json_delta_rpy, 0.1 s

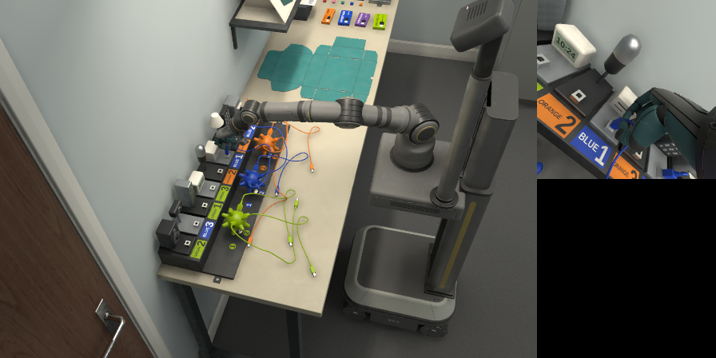R 690 138 122, 1 0 -100, 100 -1 1, 0, tips 15 31 91, 16 46 92, 6 38 53. Base. Camera 105 1312 1491, 23 -60 -77, -96 -27 -7

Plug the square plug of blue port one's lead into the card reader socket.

{"arm": {"position": {"x": 0.6, "y": 0.0, "z": -3.1}}}
